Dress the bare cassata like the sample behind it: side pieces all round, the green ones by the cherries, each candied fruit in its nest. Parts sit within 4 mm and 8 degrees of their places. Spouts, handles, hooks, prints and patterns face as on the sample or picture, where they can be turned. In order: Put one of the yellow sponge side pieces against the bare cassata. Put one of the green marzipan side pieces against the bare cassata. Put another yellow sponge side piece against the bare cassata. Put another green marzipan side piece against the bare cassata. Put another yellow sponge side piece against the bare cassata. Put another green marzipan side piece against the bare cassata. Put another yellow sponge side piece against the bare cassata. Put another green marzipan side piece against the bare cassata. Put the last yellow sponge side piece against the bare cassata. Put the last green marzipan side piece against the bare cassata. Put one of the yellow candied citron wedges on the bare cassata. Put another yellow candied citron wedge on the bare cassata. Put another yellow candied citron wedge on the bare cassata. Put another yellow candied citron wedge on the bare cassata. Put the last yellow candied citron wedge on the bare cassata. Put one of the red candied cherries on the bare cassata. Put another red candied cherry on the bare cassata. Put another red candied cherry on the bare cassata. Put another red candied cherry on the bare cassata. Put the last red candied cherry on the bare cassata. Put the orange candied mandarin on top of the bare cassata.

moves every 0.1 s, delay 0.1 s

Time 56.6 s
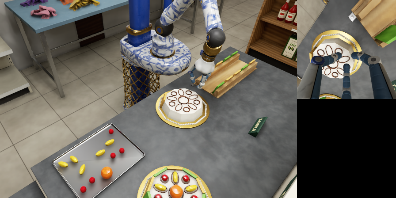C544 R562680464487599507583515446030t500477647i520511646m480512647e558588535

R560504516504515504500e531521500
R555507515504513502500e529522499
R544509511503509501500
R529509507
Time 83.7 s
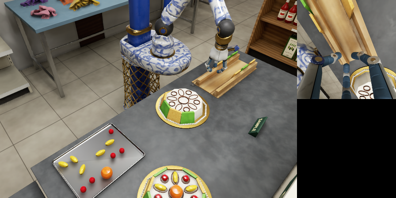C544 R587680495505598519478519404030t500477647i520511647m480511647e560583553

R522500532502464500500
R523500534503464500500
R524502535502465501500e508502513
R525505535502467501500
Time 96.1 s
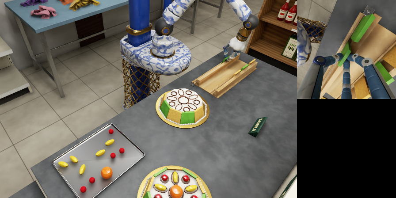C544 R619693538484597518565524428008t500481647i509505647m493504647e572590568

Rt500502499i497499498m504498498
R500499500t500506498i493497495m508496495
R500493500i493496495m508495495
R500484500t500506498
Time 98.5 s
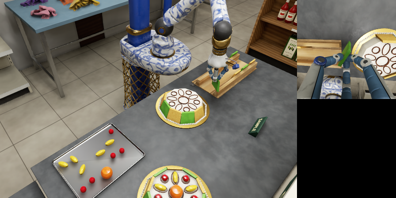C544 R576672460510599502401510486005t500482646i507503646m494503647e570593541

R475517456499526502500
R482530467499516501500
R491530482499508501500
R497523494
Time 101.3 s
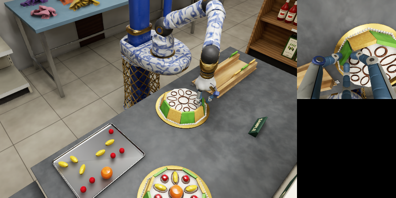C544 R562690444505600499402506521025t500480647i518510647m483510647e573607522

R505472512500489499500e497486514
R514474520500480498500
R526486526500472498500
R532496528501467498500
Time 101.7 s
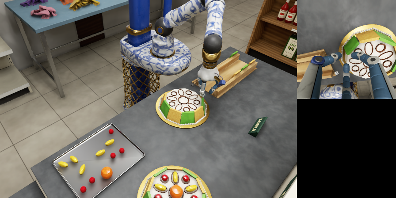C544 R566680450507600500400507499030t500477647i520511647m480511647e572601528

R533500527501465498500
R531500525501465497500
R529499524502465497500
R528499523502465497500e500496508
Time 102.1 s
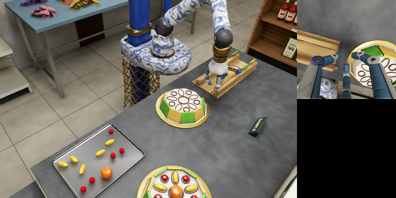C544 R580680462509599505414511450030t500477647i520512647m480511647e571596536

R528500523502465498500
R528500522503465498500
R527500522503465498500
R527500522503465498500
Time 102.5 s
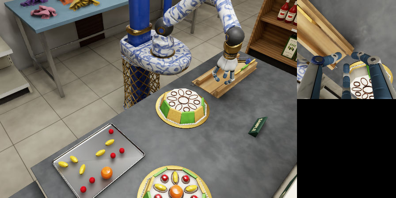C544 R592680472507599513452515414030t500477647i520512647m480511647e571594540

R527499523503466499500
R528500522503466500500
R529500523503465500500
R531500525503465500500e512508506
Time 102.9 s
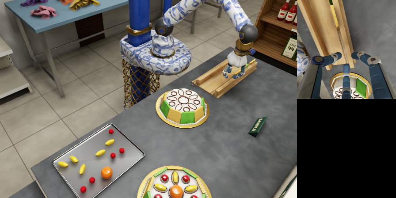C544 R604680482499598519501519402030t500477647i520512647m480511647e572595541

R532500527503466500500
R534503528503467500500
R534506528503468501500
R529508525502475501500
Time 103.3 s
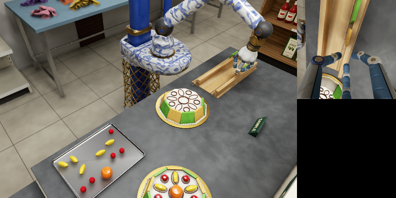C544 R618680494488597519549523416030t500477647i520512647m480511647e577598544

R521508518501485500500
R511505510501493500500
R504502503
hold
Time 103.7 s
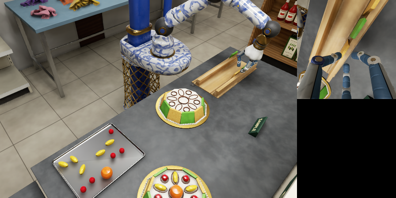C544 R626683500483597518565525428030t500477647i520512647m480511647e582602546

hold
hold
R498506502
R497512503t500503500i497498500m504498500
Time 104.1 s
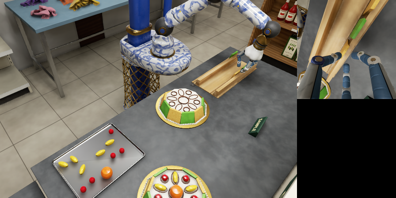C544 R626684500483597518565525428030t500477647i520512647m480511647e582602546

R496516503499500499500t500506500i495497500m505497500
R496518503m505497500
R496514503t500506500i495497500m506497500
R498509502t500506500i495497500m506497500
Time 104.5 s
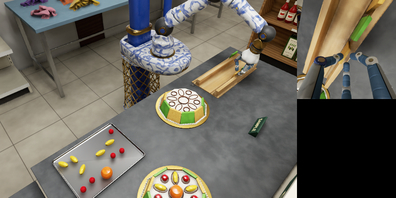C544 R624691502484597518565524428019t500483647i516509647m484509647e582602547

R499505501t500501500i495497500m506497500
Ri495497499m506497499
Rt500499499i495497499m502499499
Ri495497499
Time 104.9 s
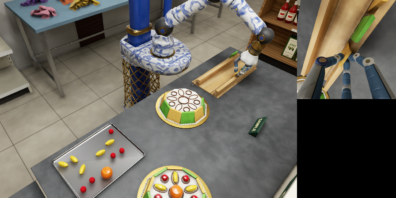C544 R624693502484597518565524428010t500484647i510506647m491506647e582602548

Ri495497500
Ri495497500
Rt500503499i498498498m502498499
Rt500506498i495496496m506496497
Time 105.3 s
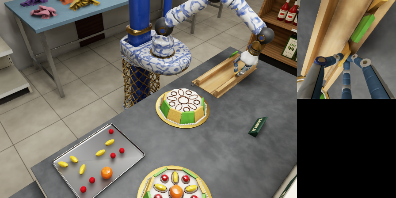C544 R624693502484597517565524428008t500483647i506505648m491506647e582602548

R500499500t500507497i494496495m507496496
R500493500m506496497
R500485500m506496497e498497504
R500472500
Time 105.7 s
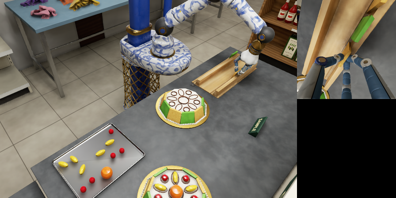C544 R624691502484597518565524428005t500484646i506504646m493505646e582602548

R498461498500502500500
R486459490499512499500
R473465481499523499500
R464479475498530499500
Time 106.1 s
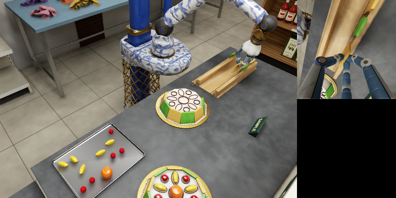C544 R620675499488598518556522420005t500484646i506504646m493504646e577597549

R462493473498534499500
R463500474497535500500
R464501475497535500500e490493498
R466500476497535500500
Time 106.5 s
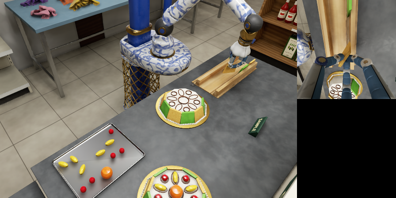C544 R604672488498598518511518402005t500484646i506504646m493504646e569591547

R467500477497534501500
R466500477497534502500
R466500476497535502500
R466500475497535502500
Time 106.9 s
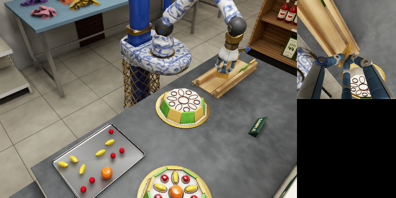C544 R590672477506599513460515410005t500484646i506504646m493504646e565588545

R465501475497534502500e501502494
R461501473497534503500
R460505472498533503500
R466518475499526502500
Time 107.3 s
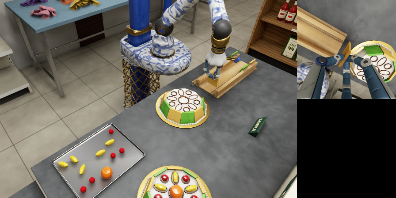C544 R574673466508600506420510441005t500484646i506504646m493504646e565589542

R475531481499516501500t500506498i494498497
R487530490499507501500
R495521497499502501500i494496497
R499510500
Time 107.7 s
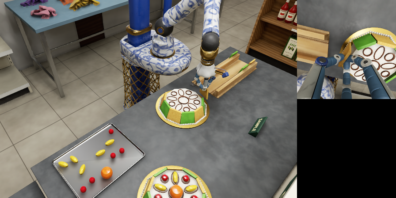C544 R565684459508600504409508460005t500485646i506505646m493505646e567594534

hold
Ri494496496
hold
R500501500
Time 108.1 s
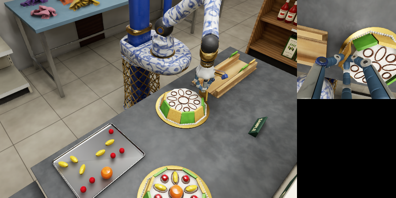C544 R565685459507600503409508459004t500485647i506504646m493505646e568595534

R498504499499500501500
R496507498498500503500
R496509498498501503500
R497510499498501502500
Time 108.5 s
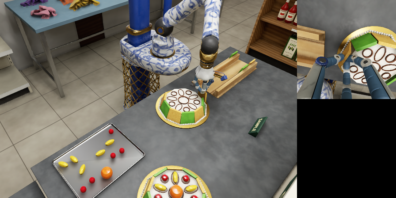C544 R563688458504600502409505460004t500485647i506504646m493505646e568595534

R498509499
R500507500t500504498i495497497m504497498
R500504500t500501499i498499499m501499499
R499500500t500499500i501500500m499500500
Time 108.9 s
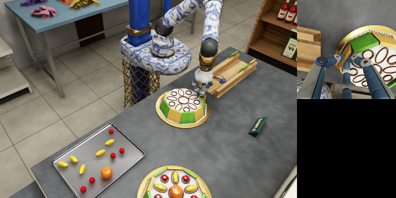C544 R563691458503600500408503460005t500485647i506504646m493505646e570597533

R497498499t500499500i501501500m499501500
R495497498t500498500i502501500m498501500
Rt500498500i502501500m498501500e502502499
Rt500495500i507503500m493503500
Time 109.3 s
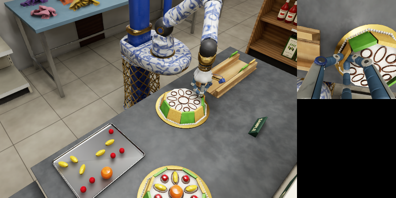C544 R561691458503600500408503460009t500482647i508506646m491506646e569596533

Rt500495500i509505500m492504500
Rt500498499i508504500
Rt500501500m496502501
hold
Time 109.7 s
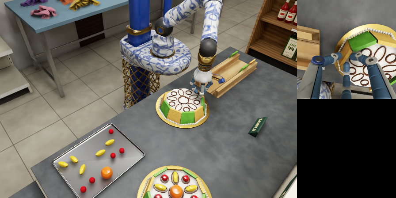C544 R561691458503600500408503460023t500478646i516510646m484509646e570597533

R499495499
R498489499t500499500i502501500m498501500
R502480503500496500500t500498500i503501500m497502500
R510471510501490500500t500498500
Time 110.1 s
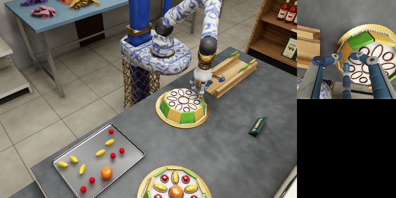C544 R561687457503600500409503460026t500479647i518511646m482510647e569596533

R526476520502482499500
R542489530502474497500
R550498535503468497500
R550499535503466497500e502496517
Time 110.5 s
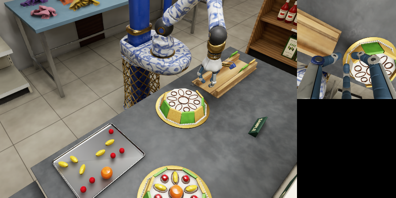C544 R575680467505600503426506433030t500477647i520511646m480512647e566590541

R548500533504465498500
R547500532505464498500
R546500531505464498500
R545500531505465498500
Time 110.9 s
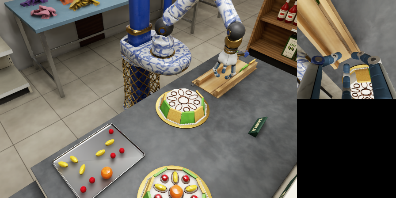C544 R595680482504599512470512405030t500477647i520511646m480512647e568589547

R546500532505465499500
R547500532504464500500
R549500533504465500500e521516505
R551500535505466501500e525520505
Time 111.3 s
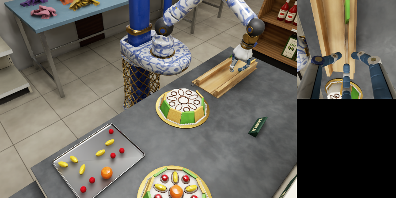C544 R616680496495598518523518404030t500477647i520511646m480512647e573593549

R550503534504469501500e525522503
R546507532503473501500e524524503
R536509525502481500500
R523509516501490500500
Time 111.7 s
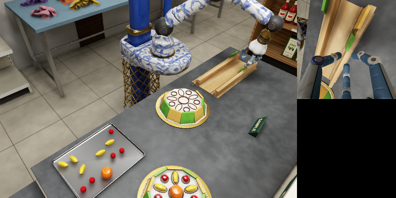C544 R636681511485597518561524424030t500477647i520511646m480512647e584602551

R511505508501496500500
hold
hold
R499500499
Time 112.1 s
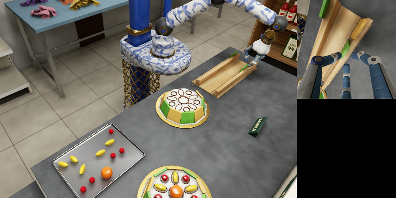C544 R640683514483597518565525428030t500477647i520511646m480512647e587607551

hold
R499504500
R498510501t500502500i499500500m501499500
R497515502499500499500t500505500i496498500m505497500
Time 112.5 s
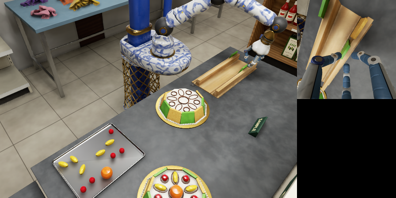C544 R640685514483597518565525428030t500477647i520511646m480512647e587607551

R496518503t500505500
R497515503t500505500i496498500m505497500
R498511502t500505500i496498500m505497500
R499506501t500505500i496498500m505497500
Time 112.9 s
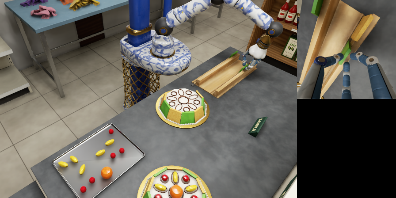C544 R639692515484597518565524428019t500483647i516509646m485509647e587607553

Rt500500499i496498500m505497499
Ri496497500m505497499
Ri496497500m505497500
Ri496497500
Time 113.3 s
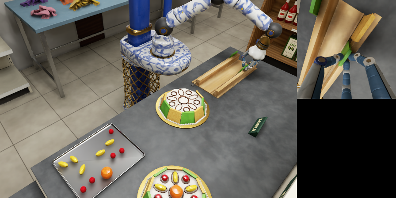C544 R639693515484597518565524428012t500483647i511507647m491506647e588607553

R500500500i495498500m499500500
Ri495497500
Ri495497499
Rt500502499i497497497m505497498
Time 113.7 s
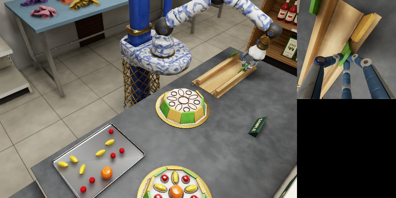C544 R639693515484597518565524428009t500482646i507505648m491505647e588607553

R500496500t500506498i494496495m509494496
R500489500m509495496
R499476500
R499464500
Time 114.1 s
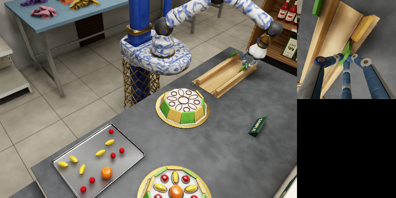C544 R639689515484597518565524428005t500483646i506504646m494504646e587606553

R489458494500504500500
R474461487499510499500
R459473479498516499500e473473503
R450489475498520499500e472475503
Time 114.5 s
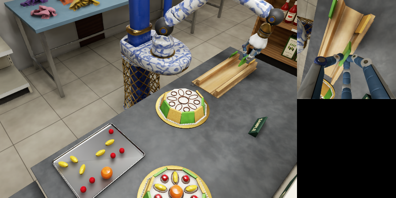C544 R631673511488598518558522421005t500483647i507504646m494504646e580598553

R446498472498523499500e472477500
R444500472497525499500e472479499
R444500472497526500500e474483498
R444500472497527500500e476486497
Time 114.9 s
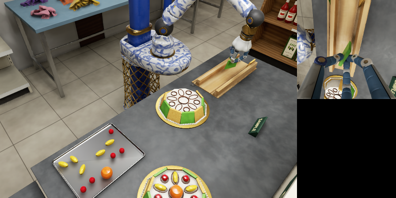C544 R608672499496598517527518405005t500483647i507504646m494504646e568588553

R444500472496527501500
R444500472496527501500
R445500472497526501500
R445500472497525501500
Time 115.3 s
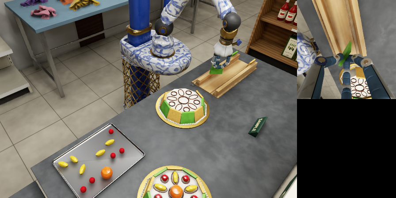C544 R584672487503599513487513402005t500483647i507504646m494504646e557582552

R446501472497523502500
R446502473497520502500e497501488
R455514477498515502500
R467529483498510501500
